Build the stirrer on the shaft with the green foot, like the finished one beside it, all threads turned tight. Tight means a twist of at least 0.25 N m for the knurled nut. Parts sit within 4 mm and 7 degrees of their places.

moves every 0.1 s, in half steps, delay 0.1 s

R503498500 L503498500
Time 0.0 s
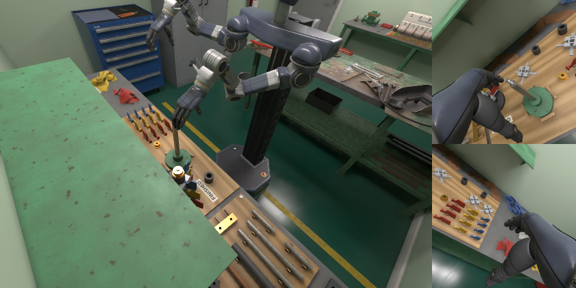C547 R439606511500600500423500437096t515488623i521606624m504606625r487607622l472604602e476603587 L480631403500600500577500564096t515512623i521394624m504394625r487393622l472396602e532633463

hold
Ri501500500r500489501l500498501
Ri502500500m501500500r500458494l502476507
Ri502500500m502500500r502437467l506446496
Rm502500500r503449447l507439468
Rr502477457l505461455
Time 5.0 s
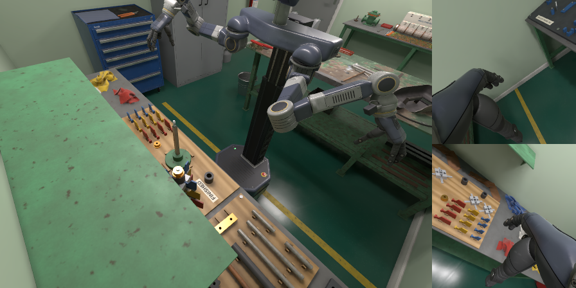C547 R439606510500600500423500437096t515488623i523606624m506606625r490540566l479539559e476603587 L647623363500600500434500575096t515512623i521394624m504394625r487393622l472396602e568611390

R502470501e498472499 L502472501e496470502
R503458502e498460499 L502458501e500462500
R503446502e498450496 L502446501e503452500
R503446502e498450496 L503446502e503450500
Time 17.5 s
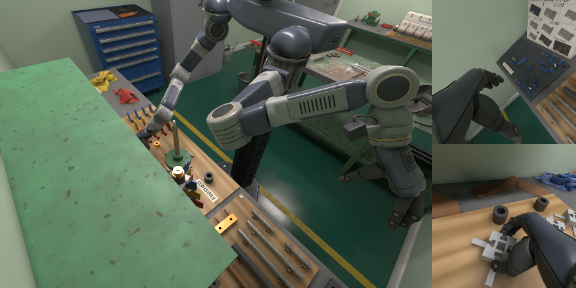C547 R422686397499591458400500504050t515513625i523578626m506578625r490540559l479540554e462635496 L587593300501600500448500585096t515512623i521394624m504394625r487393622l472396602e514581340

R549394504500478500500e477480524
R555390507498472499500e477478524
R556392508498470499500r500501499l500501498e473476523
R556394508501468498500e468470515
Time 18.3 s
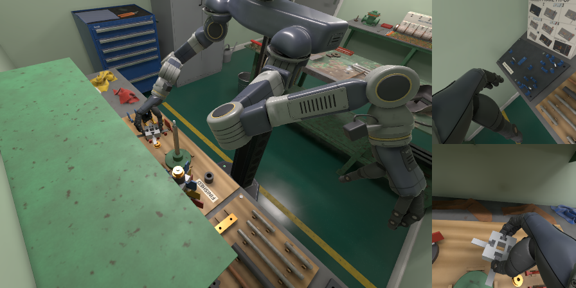C547 R444642399516590461407501463050t515513625i523578626m506578625r490542556l478542551e451625503 L587593300501600500448500585096t515512623i521394624m504394625r487393622l472396602e514581340

R557400497498466499500e457450479
R572426499499466502500e470464479
R582456505499468502500e483480480
R568486507501476503500e495494488
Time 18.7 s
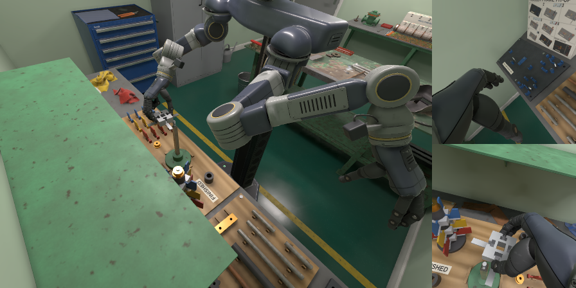C547 R456626399525590465418501443050t515513625i523578626m506578625r490542556l478542551e443615499 L587593300501600500448500585096t515512623i521394624m504394625r487393622l472396602e514581340

R544502506501488503500e501502494
R520506505e503504499
R505502504500498500500
hold
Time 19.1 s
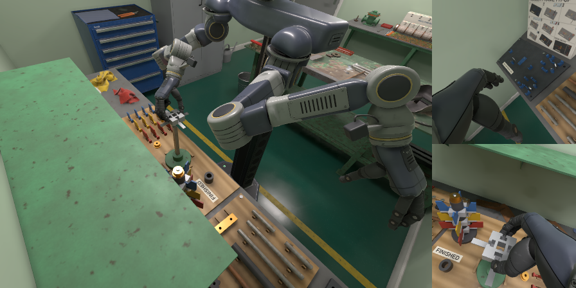C547 R467625399527591468425500434050t515513625i523578626m506578625r490542556l478542551e443615497 L587593300500600500448500585096t515512623i521394624m504394625r487393622l472396602e514581340

hold
hold
hold
R499500502498504499500
R496504503496506498500
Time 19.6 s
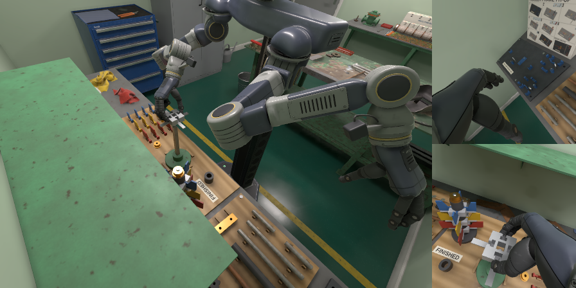C547 R466625399527591468425500434050t515513625i523578626m506578625r490542556l478542551e443615497 L587593300500600500448500585096t515512623i521394624m504394625r487393622l472396602e514581340

R498512504
R501520503
R501526503
R500526504
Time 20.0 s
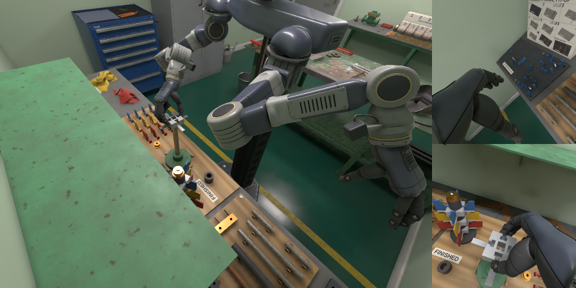C547 R466629399528590467423500436050t515513625i523578626m506578625r490542556l478542551e445618499 L587593300500600500448500585096t515512623i521394624m504394625r487393622l472396602e514581340

R503524504t503522496m499490498r500501500
R503522504e506508510
R501522503e506506510
R501528503e512510512
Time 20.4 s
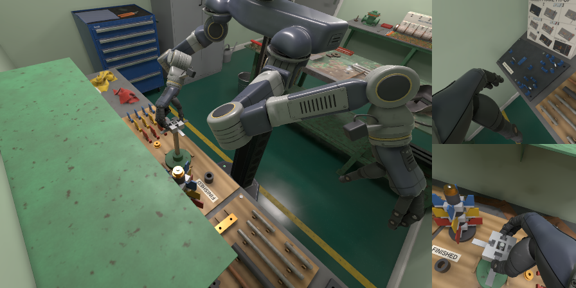C547 R466635399527590467423500436050t515513625i523578626m505579625r490543556l478542551e448621502 L587593300500600500448500585096t515512623i521394624m504394625r487393622l472396602e514581340

R501548503e523520520
R501570503e532528525
R501580503e536530527
R501582503e535526524
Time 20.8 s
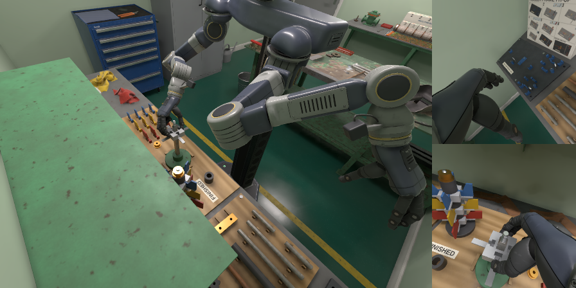C547 R466648399528590467423500436050t515513625i523578626m505578625r490543556l478542551e452625506 L587593300500600500448500585096t515512623i521394624m504394625r487393622l472396602e514581340

R501582503e532522520
R501582503e530518517
R501580503e528516511
R501576503e525514508
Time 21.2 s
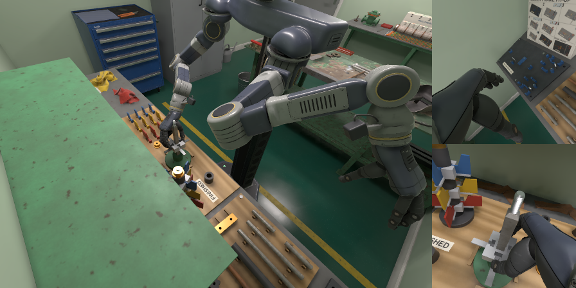C547 R466666399528590467424500436050t515513625i523578626m505578625r490543556l478542551e460630511 L587593300500600500448500585096t515512623i521394624m504394625r487393622l472396602e514581340

R501554503
R501528503
R501512503
R501506503
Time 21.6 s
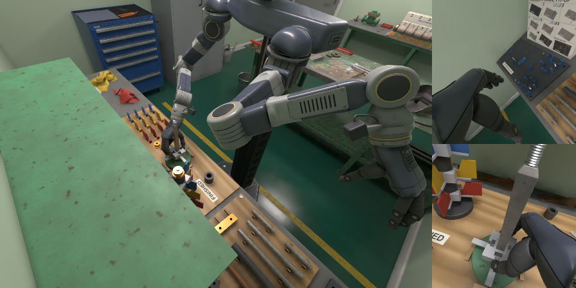C547 R466677399528590467424499435050t515513625i523578626m505578625r490543556l478542551e464633513 L587593300500600500448500585096t515512623i521394624m504394625r487393622l472396602e514581340

hold
R501500503
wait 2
Rt501511499i500495499m500495499
Rt499500500i499500500m500500501
R499498502t500499500i500502500m500502500
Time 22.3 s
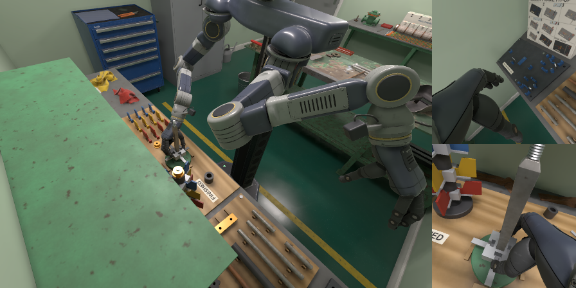C547 R466678399527590466423499436051t516512625i524578626m506578625r490543556l478542551e464633513 L587593300500600500448500585096t515512623i521394624m504394625r487393622l472396602e514581340

R498496504t500498500i500503500m500503500
R496490507t500497500i500504500m500504500
R496482509t500495500i500507500m500506500r500499502l500499501
R494472513m500505500r500498504l501498505
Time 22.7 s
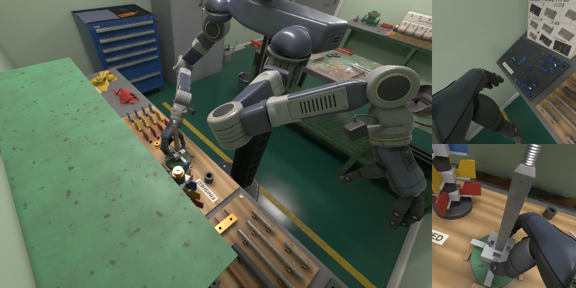C547 R465676400527590466423499436058t515509625i523582626m506582626r490543556l478542551e464633513 L587593300500600500448500585096t515512623i521394624m504394625r487393622l472396602e514581340

R492466516t500499500r500499503l500499504
R493468514r500499506l501498504
R492476512l500499504
R496488507r500499505l501499504
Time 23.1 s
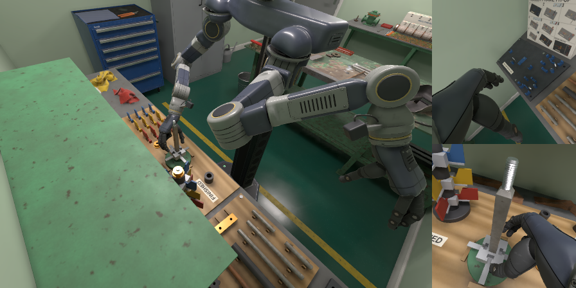C547 R463670402527590467423499436065t515506625i523587626m506586626r490541562l478539556e462630515 L587593300500600500448500585096t515512623i521394624m504394625r487393622l472396602e514581340

R501496503m501500500r500500502
Rr500500502
Rl500500501
hold
hold
